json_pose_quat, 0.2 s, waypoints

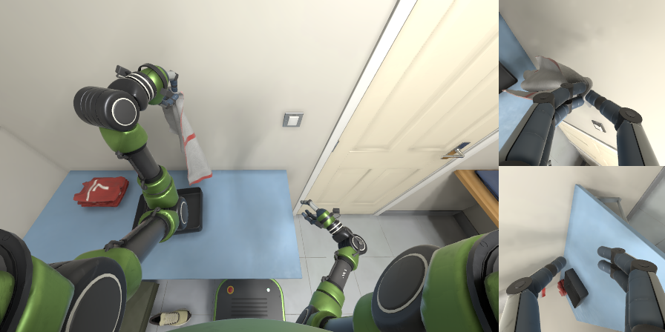R 447 -259 1012, 67 47 -58, -47 -33 -82, 46, tips 0 -32 145, 12 31 147, -12 31 147. L 600 231 1508, 76 2 -65, 58 -49 65, 0, tips 0 12 144, 12 -3 146, -12 -3 145. Base. Head 0 54. Camera 107 0 1820, 59 0 -81, 0 -100 0
{"right": {"position": [0.447, -0.259, 1.012], "rotation": [0.408, -0.788, 0.408, -0.213], "gripper": 0.046, "thumb": [0.000, -0.032, 0.145], "index": [0.012, 0.031, 0.147], "middle": [-0.012, 0.031, 0.147]}, "left": {"position": [0.600, 0.231, 1.508], "rotation": [0.202, 0.783, 0.462, 0.363], "gripper": 0.000, "thumb": [0.000, 0.012, 0.144], "index": [0.012, -0.003, 0.146], "middle": [-0.012, -0.003, 0.145]}, "base": [0.000, 0.000, 0.000], "head": [0.001, 0.943]}

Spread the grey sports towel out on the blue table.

{"right": {"middle": [-0.012, 0.032, 0.147]}, "left": {"position": [0.598, 0.173, 1.503], "rotation": [0.222, 0.812, 0.414, 0.347], "thumb": [0.000, -0.015, 0.128], "index": [0.012, 0.018, 0.133], "middle": [-0.012, 0.018, 0.133]}}
